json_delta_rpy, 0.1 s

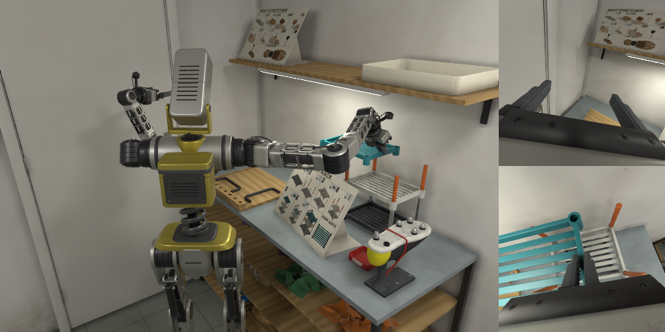R 237 -740 366, 36 -48 -80, -82 -58 -1, 10. L 491 220 575, 90 -43 -7, -43 -90 -7, 110. Base. Camera -1224 -275 914, 92 5 -38, 4 -100 -3

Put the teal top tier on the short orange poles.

{"right": {"position": {"x": -13.0, "y": -18.8, "z": 2.4}, "grip": 0.00}}
